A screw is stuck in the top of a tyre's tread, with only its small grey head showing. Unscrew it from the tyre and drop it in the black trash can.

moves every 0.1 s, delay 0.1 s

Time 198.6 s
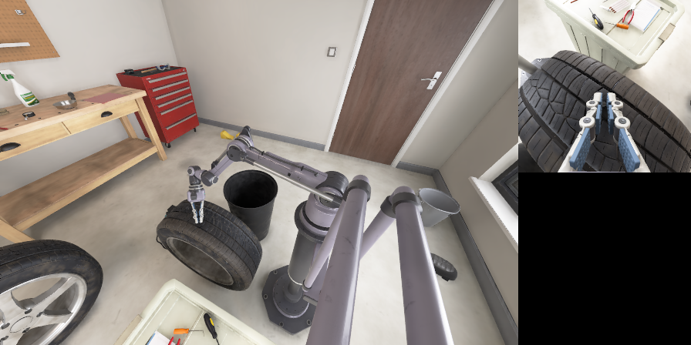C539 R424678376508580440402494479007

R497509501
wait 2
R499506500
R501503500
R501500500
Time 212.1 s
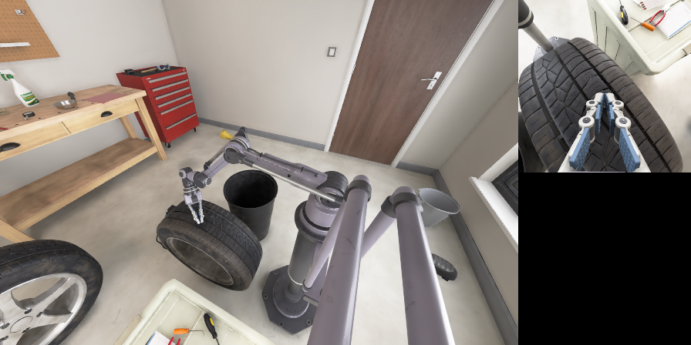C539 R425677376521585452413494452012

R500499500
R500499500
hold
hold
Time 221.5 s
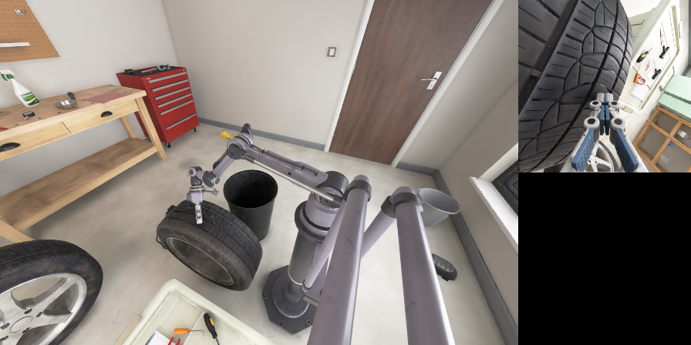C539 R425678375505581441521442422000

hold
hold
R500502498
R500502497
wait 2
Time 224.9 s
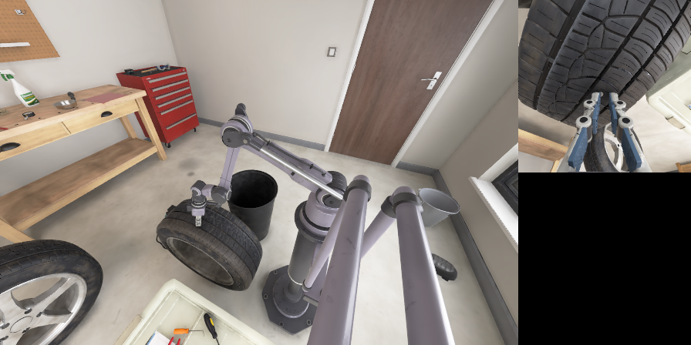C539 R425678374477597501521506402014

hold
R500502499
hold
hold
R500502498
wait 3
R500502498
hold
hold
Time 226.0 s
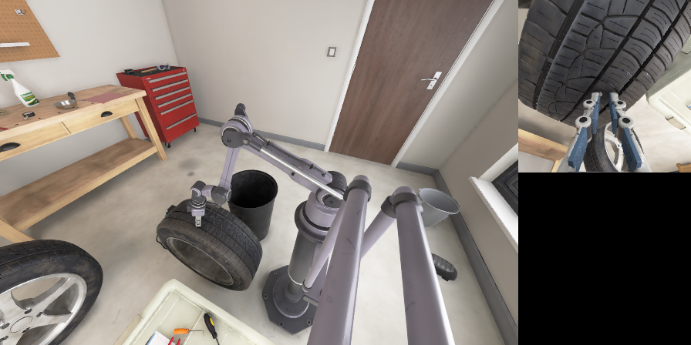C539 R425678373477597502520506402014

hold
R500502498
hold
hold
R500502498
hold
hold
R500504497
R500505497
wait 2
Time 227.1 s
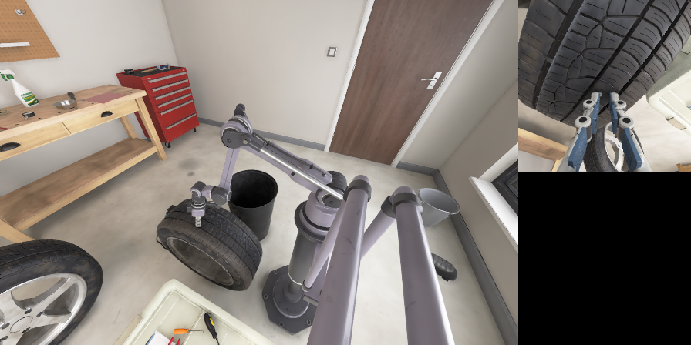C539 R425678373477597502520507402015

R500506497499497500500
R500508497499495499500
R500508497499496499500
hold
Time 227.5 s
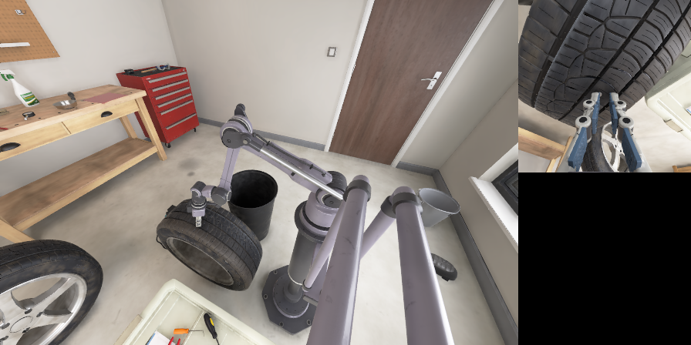C539 R425678373477597502524508403015

hold
R500508497498497500500
R501508497498495500500
R500508497498496499500
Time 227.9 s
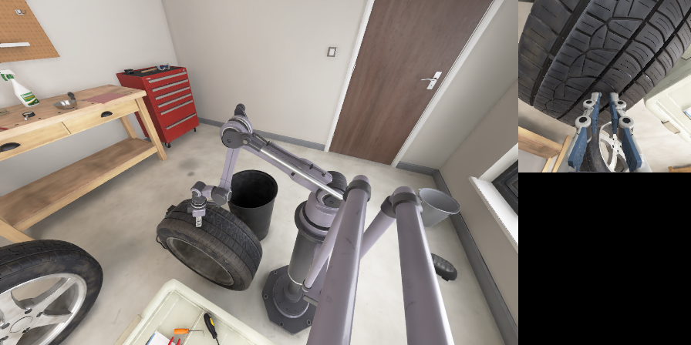C539 R425678373477597502528508404015

R500508498
hold
hold
R500508497499498500500
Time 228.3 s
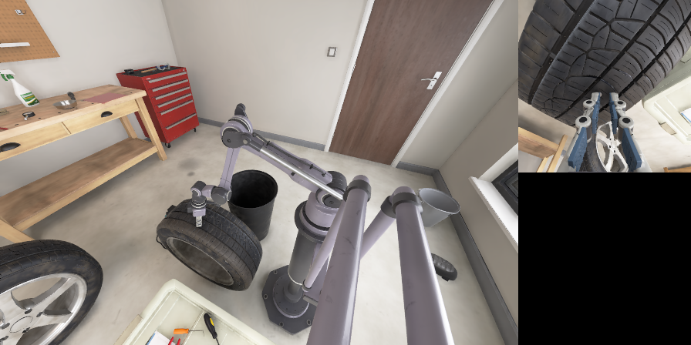C539 R425678373477597501530508405015

R501508497499496500500
R501508497498495499500
R500508498498495499500
R500508498
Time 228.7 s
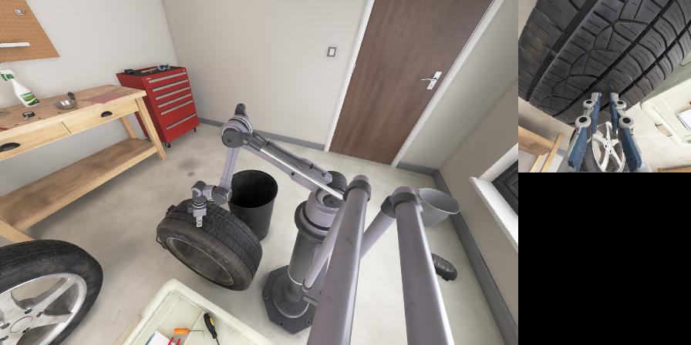C539 R425678373477597500535508407015

hold
hold
R500506498498503499500
R499504498498507499500
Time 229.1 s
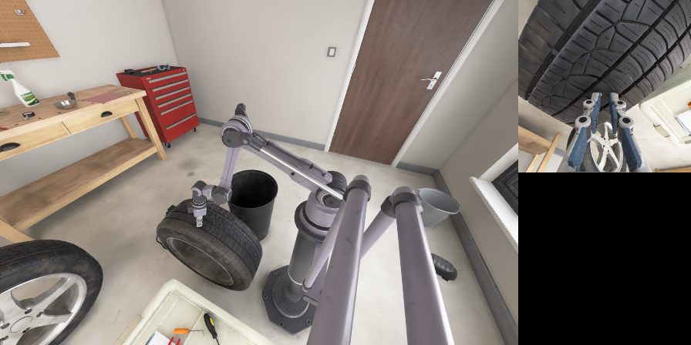C539 R425678373477597500536509407015

R499503498498509499500
R499503499498509499500
R498503499499507496500
R498503498500506494500
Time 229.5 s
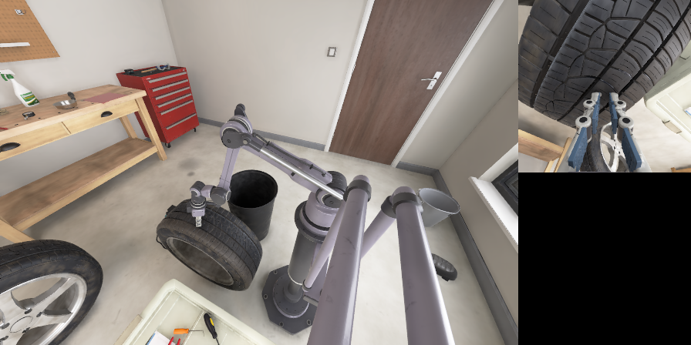C539 R425678373479598502524507403014

hold
hold
hold
R499504499499500496500
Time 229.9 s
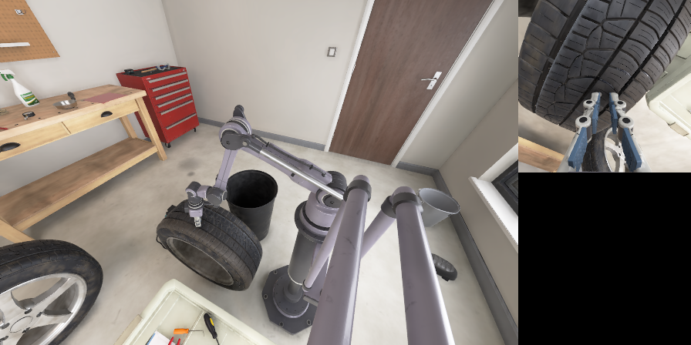C539 R425678373484599504520507402015

R498504499500500493500
R499504498500500495500
hold
hold
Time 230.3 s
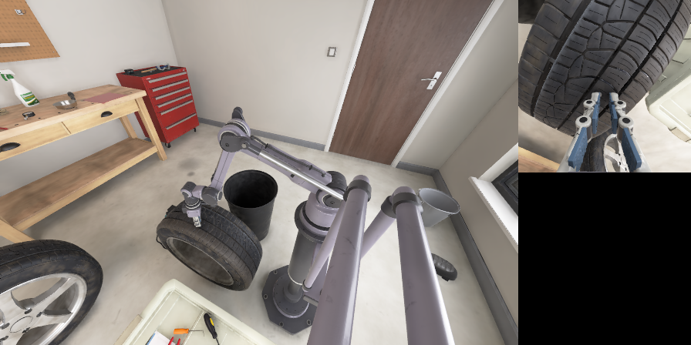C539 R424678373491599505520506402014

hold
R499505498
R499507498
R499508498
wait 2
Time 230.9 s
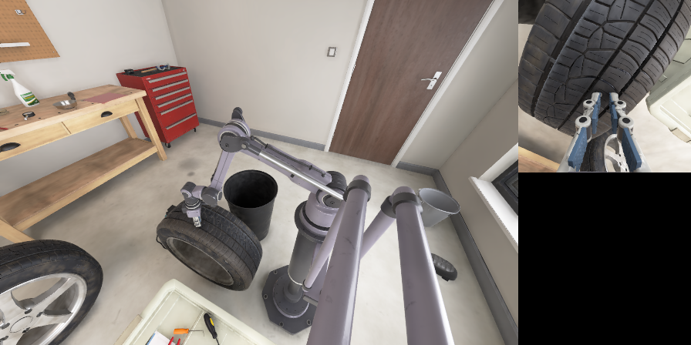C539 R424679373491599505520507402015

R500505498
R500502499
R500500500
R499499500
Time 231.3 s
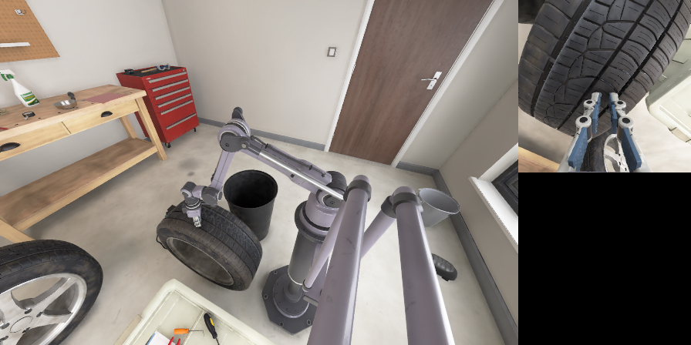C539 R424678373491599505520507402014

R499499501
hold
R500501501
R500502500
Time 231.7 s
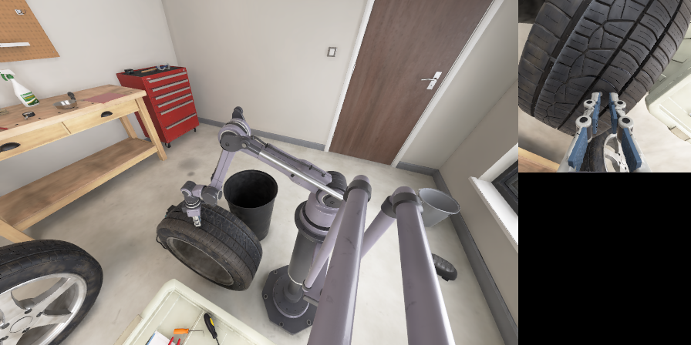C539 R424678373491599504520506402014

R500502500
hold
hold
R500502499
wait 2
R500502499
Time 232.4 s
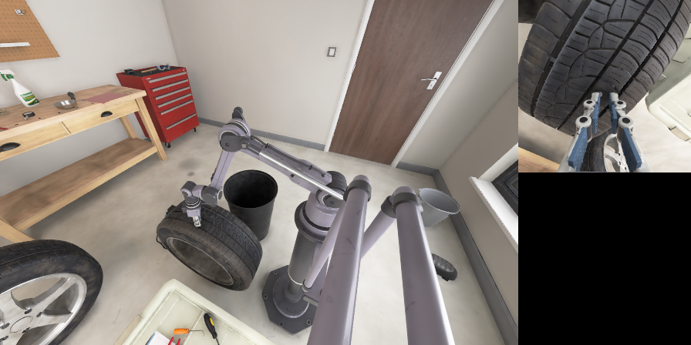C539 R424678373491599504520506402014

hold
R500502498
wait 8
R500502498
hold
hold
R500502498
hold
hold
R500502498
hold
hold
R500500499
R499499500
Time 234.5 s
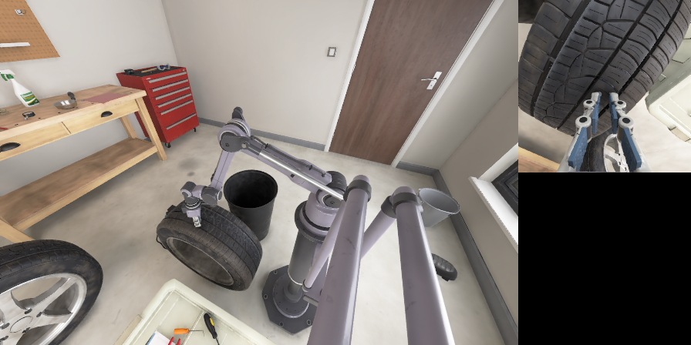C539 R424678373491599504520506402014

R498499501
R497499501
R497501500
R499503500
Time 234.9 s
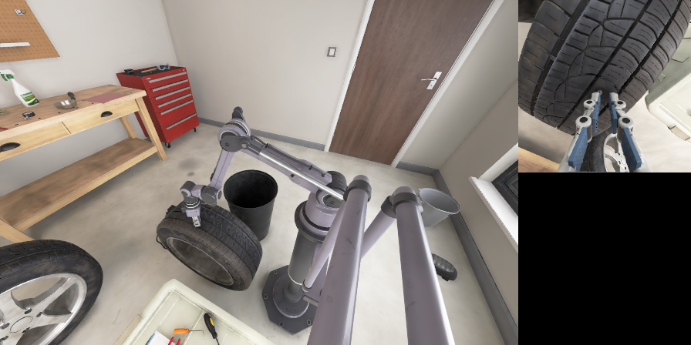C539 R423678373491600504521506402014

hold
R500502500
hold
hold
R500502499
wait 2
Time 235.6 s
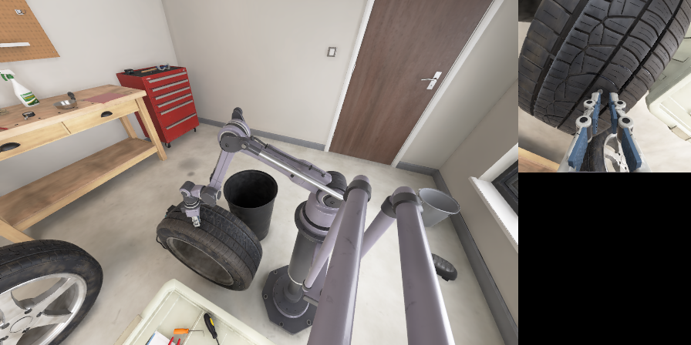C539 R423678373491599504520506402014

R500502498
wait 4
R500502498
hold
hold
hold
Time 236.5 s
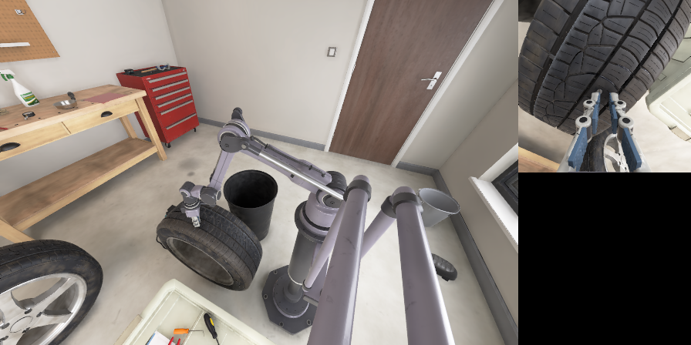C539 R423678373491599504520506402014

R500502498
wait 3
R500502498
hold
hold
R500500499
R500497500499501500493
R501496501497507497500
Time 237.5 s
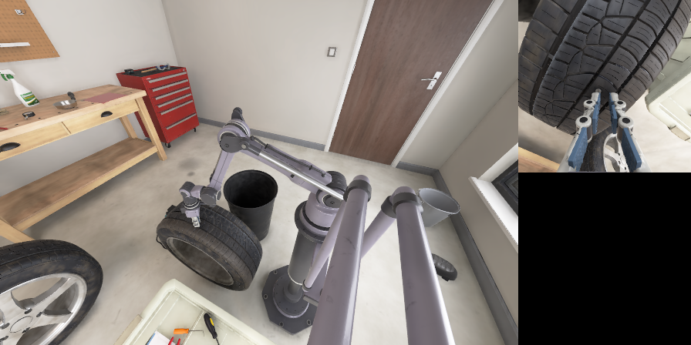C539 R423678372491599504520506402014

R502496502495514495500
R501497502494516494500
R501498501494516494500
R502499502494516494500
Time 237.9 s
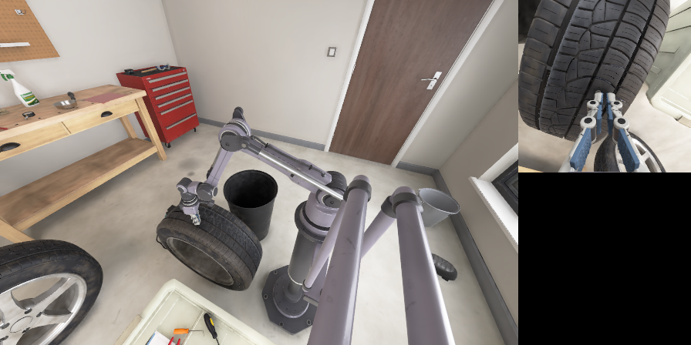C539 R424676373498600499504499400005

R502499502494516494500
R501499501494516494500
R501499501494516494500
R501499502494516494500
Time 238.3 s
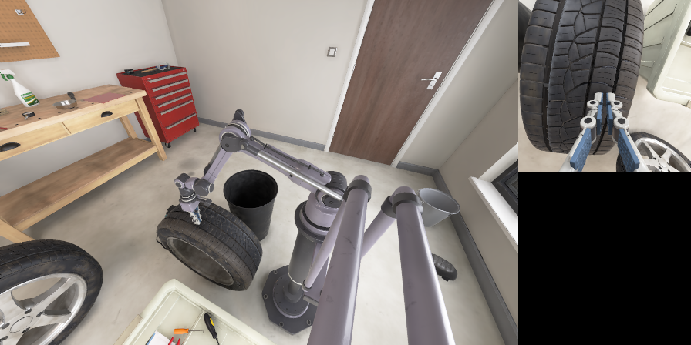C539 R424676374506599488476490404005

R501499501494516494500
R501500501494516494500
R501500502494516494500
R501500501494516494500
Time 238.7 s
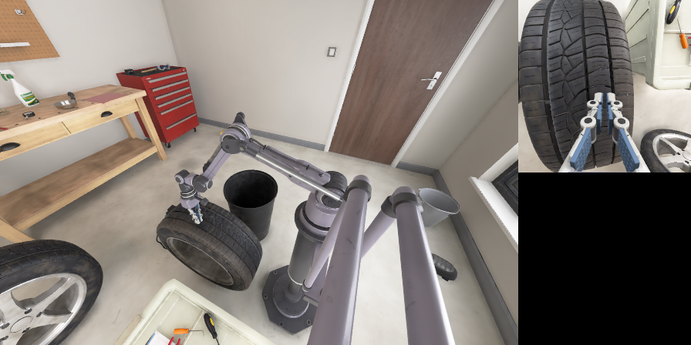C539 R425675374511597479454486412005

R501500501494516494500
R501501502494516494500
R501501501494516494500
R501501501494516494500
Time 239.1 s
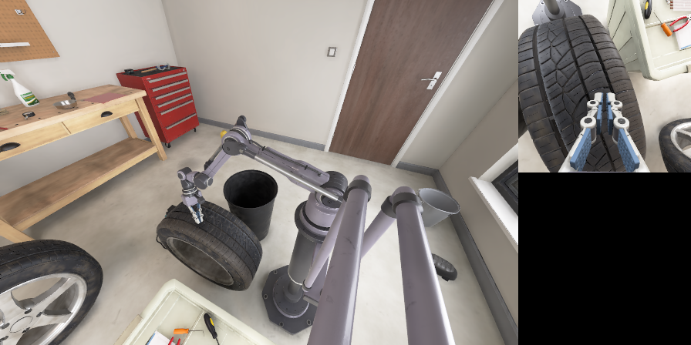C539 R425676375513593465431484430005

R500500501494516495500
R500501501493516495500
R500501502493516494500
R500501502494516494500
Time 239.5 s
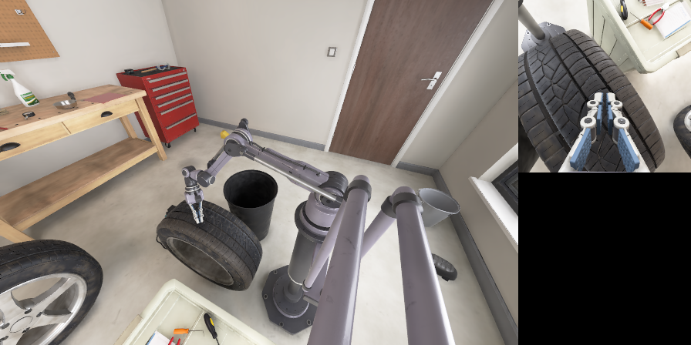C539 R425676375512588455416485448005

R501502501494516494500
R501503501494516494500
R500503501495514494500
R500502501497509496500
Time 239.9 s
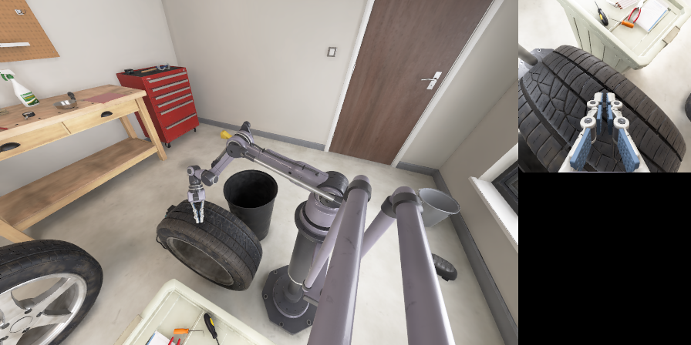C539 R426677376507582444404490474005

hold
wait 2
R500501500
R499502500
R499503500
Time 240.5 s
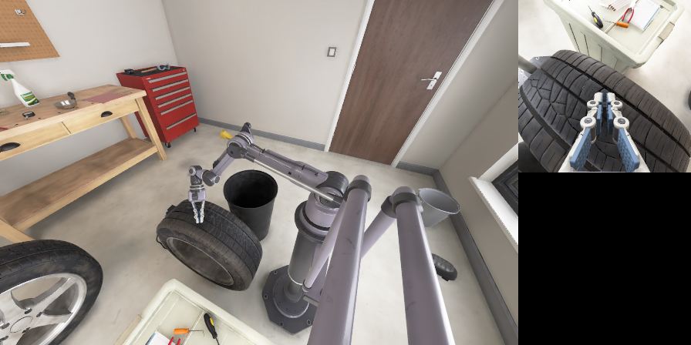C539 R426677376506581442402492480005

R500503500
R500503500500500500497
hold
hold
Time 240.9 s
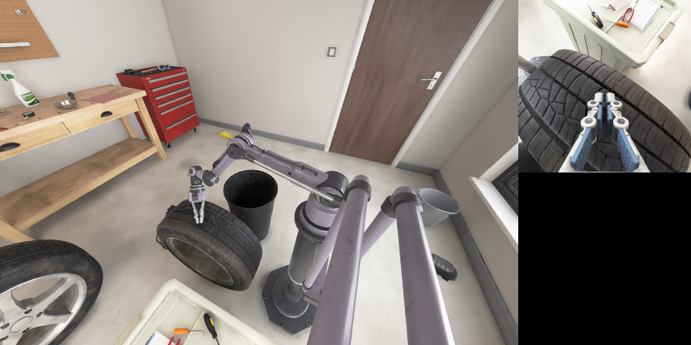C539 R425678376506581442402492479004

hold
hold
R500501501
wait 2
R501501500500500500504
hold
R500501500
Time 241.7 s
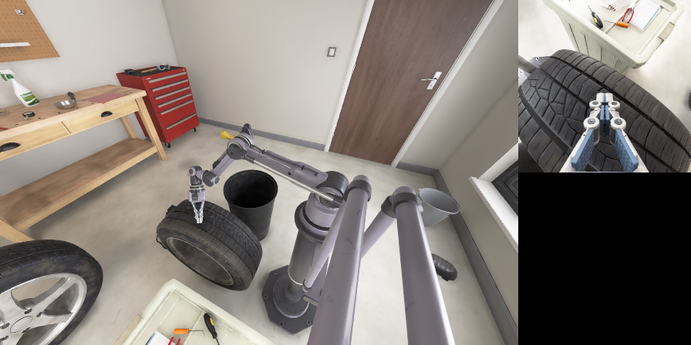C539 R425678376506581441402492479001

hold
hold
hold
R500502500
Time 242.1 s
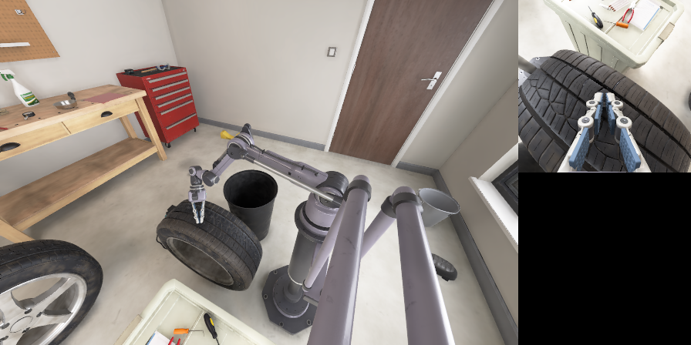C539 R425678376506581441402492479009

R500503500
R500505500
hold
R500506500
hold
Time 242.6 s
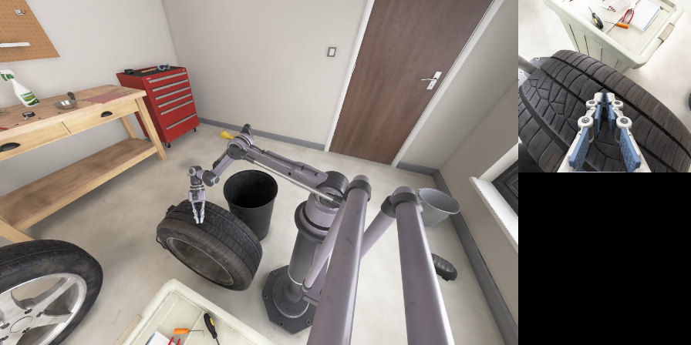C539 R425678376506580441402492479009

hold
R500507500
R499508500
R499509500
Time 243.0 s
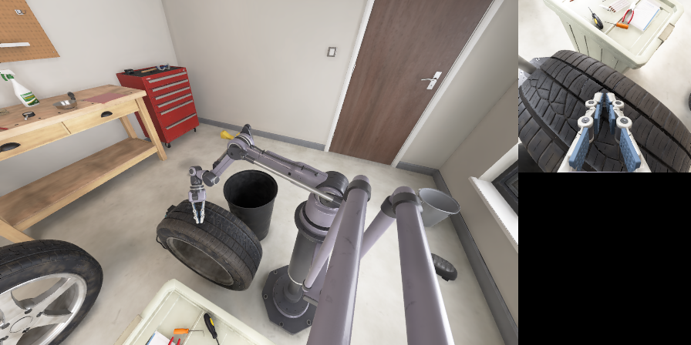C539 R425678376506580441402492479009

R499510499
hold
hold
R499510499502498501500
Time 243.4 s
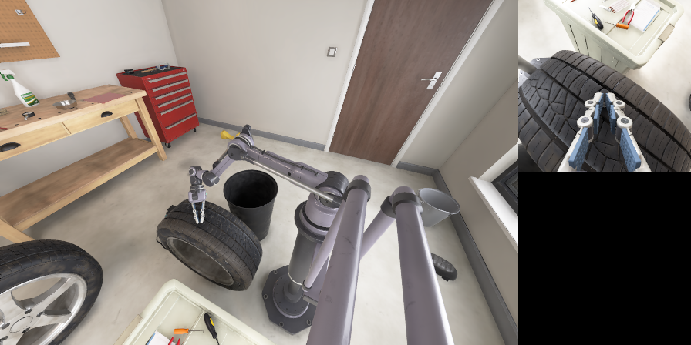C539 R425678376507580440402492479010

R499510499502497501500
R499510499502496500500
R499510499502496500500
hold
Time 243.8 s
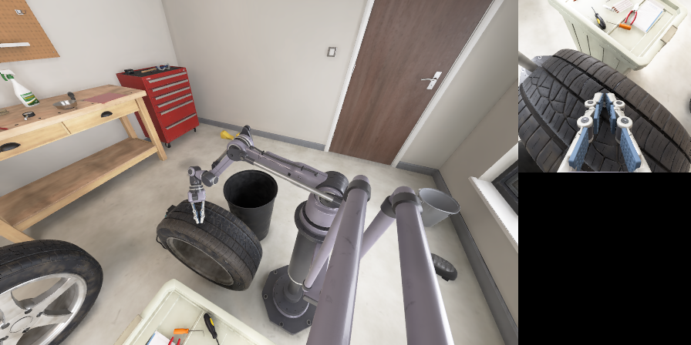C539 R425678376509580441403492475010

R500510500502499501500
hold
hold
R499510499502498501500
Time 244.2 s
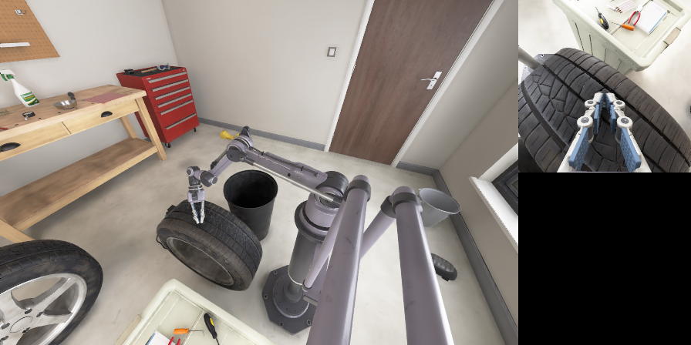C539 R425678376510580442404492473010

R499510499503495501500
R499510499504494501500
R499510499504495501500
hold
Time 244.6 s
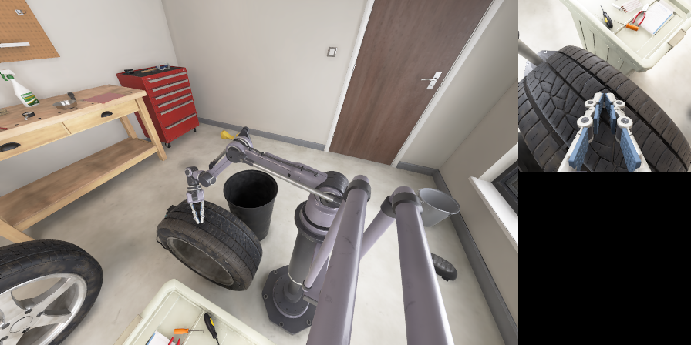C539 R425678376513581443406493468010

R499510500
hold
hold
R499506500
R499503500
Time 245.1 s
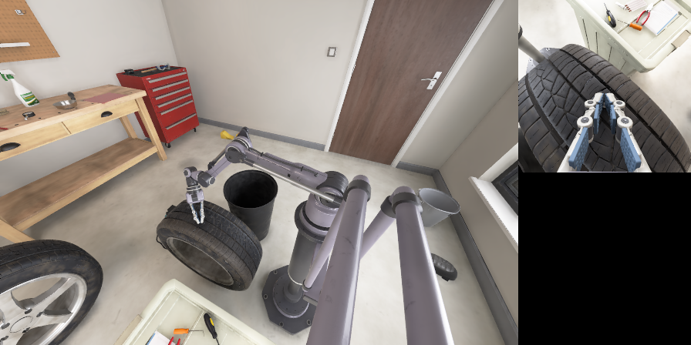C539 R425678376515582445407493464009

R500499500
R500496500501499501504
R500494500503493504500
R500494499506487508500
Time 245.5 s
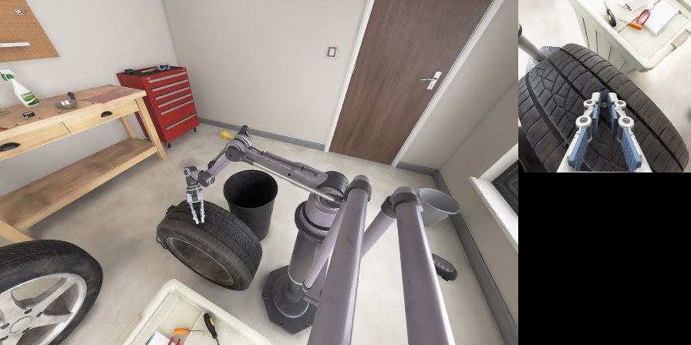C539 R425677376514583447408492463014

R501496499507485510500
R501497499508485510500
R500498499508485509500
R500498499507484509500
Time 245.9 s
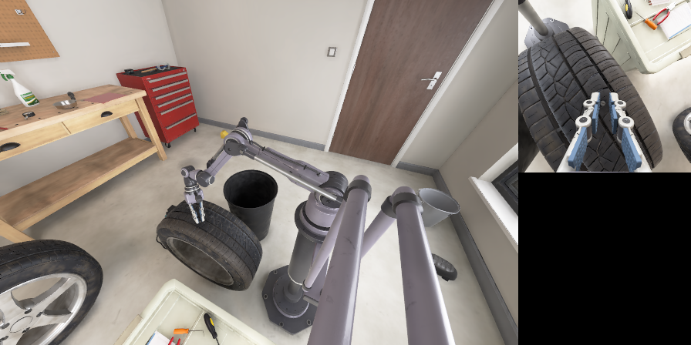C539 R426675376512590458418485444014

R500498500507484510500
R500499499507485510500
R500499498507485509500
R500499499507485509500
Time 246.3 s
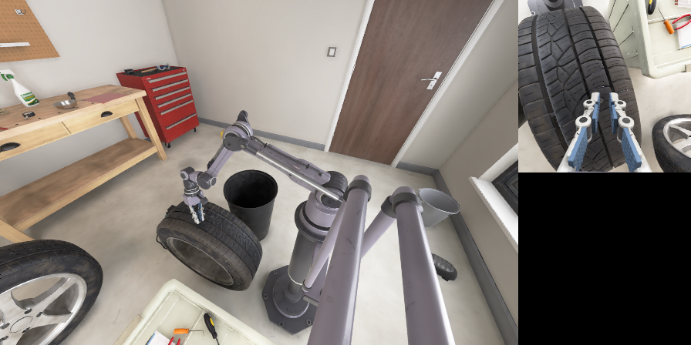C539 R426675375507595470436481425014

R499500499507485510500
R499500499507485510500
R500500499508485509500
R500500499507485509500
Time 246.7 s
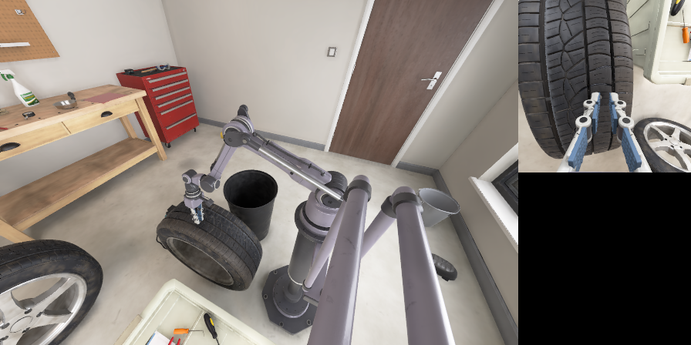C539 R425675375498598481459482411014

R499501499507485510500
R499501499507485510500
R499501499507485509500
R500501499507485509500
